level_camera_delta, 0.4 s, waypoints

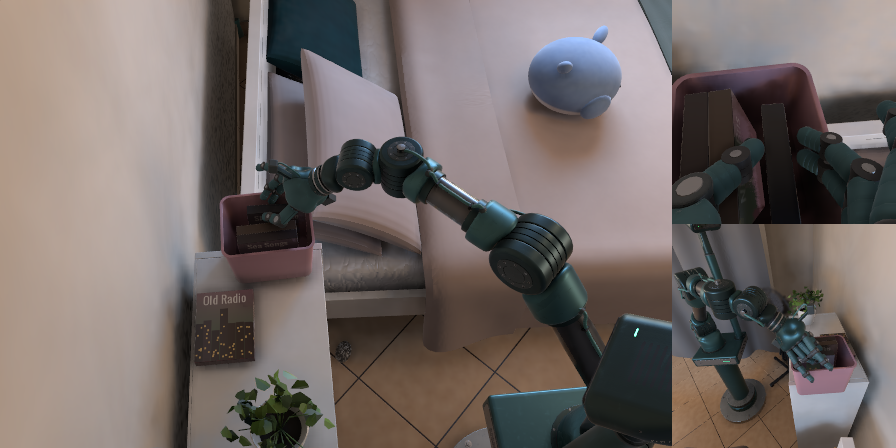R -146 1070 712, -73 67 8, 4 -7 100, 27, tips 0 -27 144, 35 80 144, 12 19 146, -12 19 147, -35 79 144. Camera 1241, 0 85 53, 100 0 0

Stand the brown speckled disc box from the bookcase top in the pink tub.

R502492500500500502503t500498500i500501500m500501500r500501500l500501500
